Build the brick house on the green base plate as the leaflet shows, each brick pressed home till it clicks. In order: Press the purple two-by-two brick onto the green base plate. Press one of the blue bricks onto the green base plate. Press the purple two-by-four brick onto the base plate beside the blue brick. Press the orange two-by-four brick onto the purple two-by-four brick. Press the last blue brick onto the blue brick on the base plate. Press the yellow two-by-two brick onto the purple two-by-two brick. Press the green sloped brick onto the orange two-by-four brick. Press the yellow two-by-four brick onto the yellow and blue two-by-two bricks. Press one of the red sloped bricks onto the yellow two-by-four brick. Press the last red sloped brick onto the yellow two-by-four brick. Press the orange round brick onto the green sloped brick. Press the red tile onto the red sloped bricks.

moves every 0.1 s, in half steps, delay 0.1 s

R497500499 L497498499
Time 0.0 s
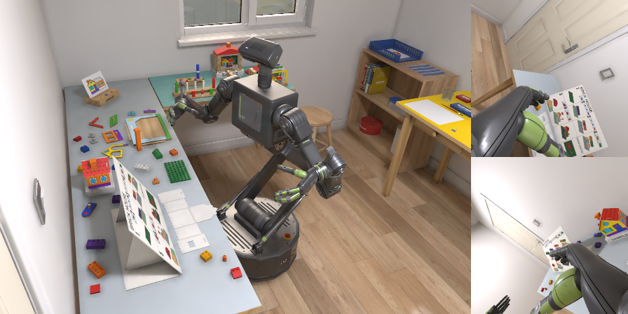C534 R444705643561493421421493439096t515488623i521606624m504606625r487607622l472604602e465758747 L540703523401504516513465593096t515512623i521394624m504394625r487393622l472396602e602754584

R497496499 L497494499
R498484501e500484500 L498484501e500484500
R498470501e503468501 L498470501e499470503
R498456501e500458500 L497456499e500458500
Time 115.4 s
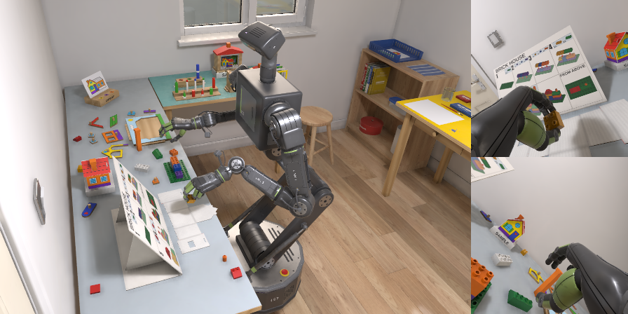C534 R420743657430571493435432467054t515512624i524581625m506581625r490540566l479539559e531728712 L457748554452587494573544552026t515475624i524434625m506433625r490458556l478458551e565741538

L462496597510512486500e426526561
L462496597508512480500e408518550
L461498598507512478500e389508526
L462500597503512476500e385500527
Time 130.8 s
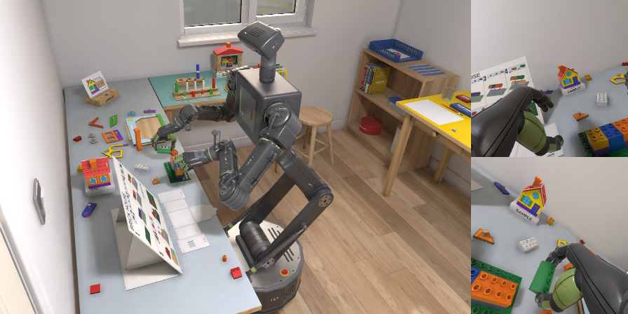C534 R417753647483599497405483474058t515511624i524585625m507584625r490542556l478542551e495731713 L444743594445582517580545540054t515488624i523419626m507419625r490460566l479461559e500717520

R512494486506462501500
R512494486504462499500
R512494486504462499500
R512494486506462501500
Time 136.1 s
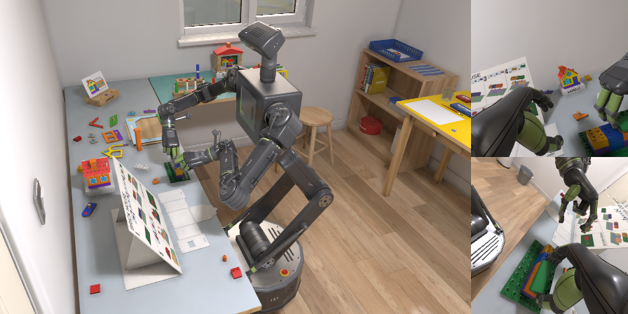C534 R430756632493600495535497406057t515511624i524583625m507583625r490543556l478542551e464711717 L444743594445582516580545540054t515488624i523419626m507419625r490460566l479461559e500717520

hold
R503520501t501520498i499491500m500491499
R503512501t501500500i500499500m500499500
R503504501t500498500i500502500m500502500
R504496502t500497500i500504500m500504500
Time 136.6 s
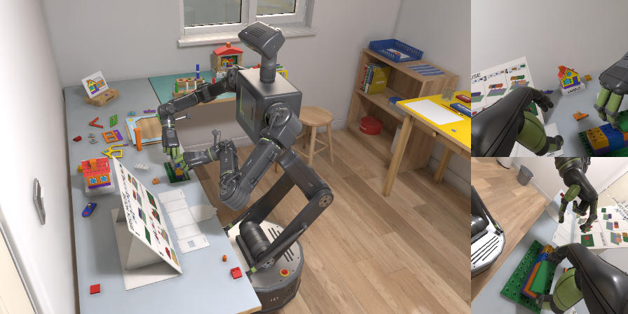C534 R430756632494600495535498406060t515509624i524583625m507584625r490543556l478542551e464711717 L444743594445582516580545540054t515488624i523419626m507419625r490460566l479461559e500717520

R504482502t500490500i500511500m500510500r500499502l500499501
R503470501t500490500i500512500m500511500r500497503l501497503
R504466495500498500500t500494500i500505500m500505500r500498506l500499504
R506470491499498498500t500499500l500499503
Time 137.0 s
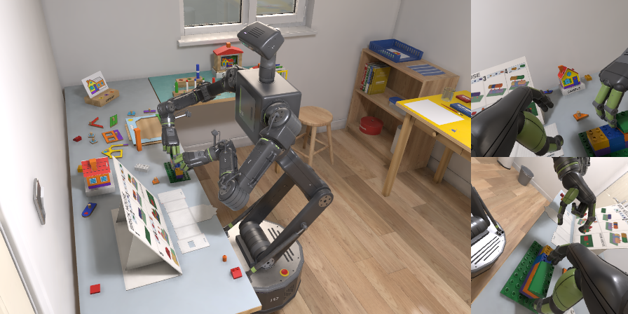C534 R430752633494600496535498406081t515499624i524596625m507595625r490540559l478540553e463710718 L444743594446582516580545540054t515488624i523419626m507419625r490460566l479461559e500717520

R513478476495500493500t500501500i500498500r500500503l501499505
R521488464492500489500r500500502
R524492461491500487500r500500502l501500503
R521494464492500489500r500500502
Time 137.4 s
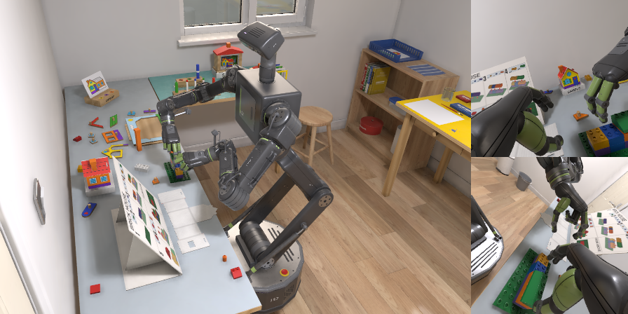C534 R434749627500600492535492407080t514499624i524594625m507594625r490540563l479539558e461712714 L444743594446582516580545540054t515488624i523419626m507419625r490460566l479461559e500717520

R515500475495500493500r500500502l500500501
R509506489496500498500
R503510498r500500501
R502512499500500500500t501501500
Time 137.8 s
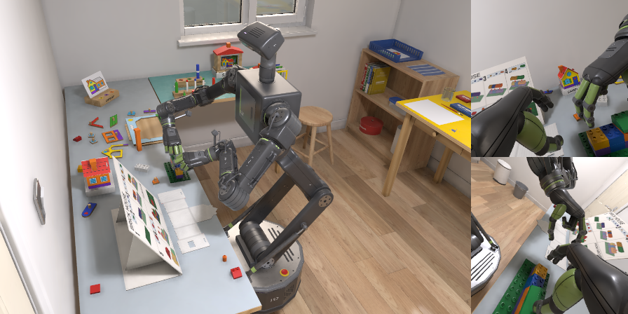C534 R436749623504599488535488407079t514499624i524594625m507594625r490540565l479539559e461714712 L444743594446582517580545540054t515488624i523419626m507419625r490460566l479461559e500717520

R502512499
R503512501
R503516501t500501501
R503522501
